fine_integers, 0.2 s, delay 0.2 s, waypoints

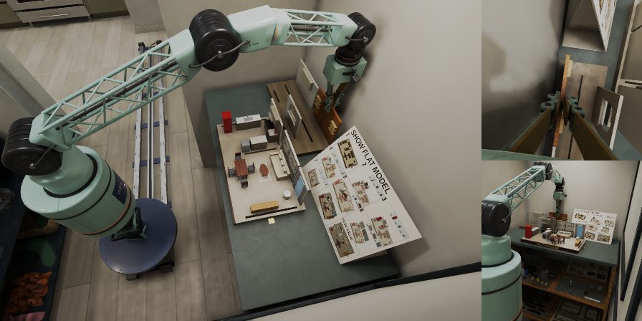R 1125 25 184, 5 -1 -100, -100 6 -5, 7. Base. Camera 540 -605 949, 14 52 -84, 96 -28 -1
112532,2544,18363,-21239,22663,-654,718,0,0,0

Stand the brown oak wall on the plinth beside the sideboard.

112233,2312,26090,-21223,22659,-667,0,-2,-4,7
